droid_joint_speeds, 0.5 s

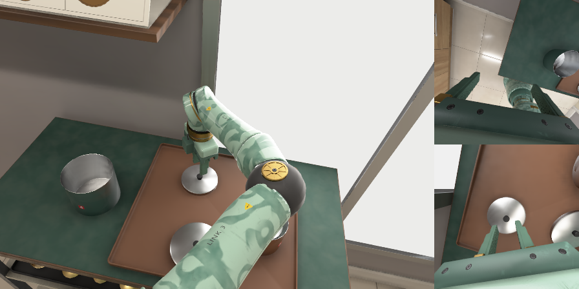R joints 111 39 -106 78 -111 95 -114, 610 -264 78, 0 0 -100, -84 -54 0, 36. L joints 143 55 -102 104 164 -130 98, 466 283 306, 0 0 -100, 0 -100 0, 110. Torso joints 214. Base. Camera 85 -332 712, 69 3 -72, 11 -99 6

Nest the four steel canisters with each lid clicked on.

[-0.20, -0.03, 0.00, -0.07, -0.03, -0.19, 0.07, 0.67, 0.00, 0.00, 0.00, 0.00, 0.00, 0.00, 0.00, 0.00, 0.000, 0.000, 0.000, 0.000]
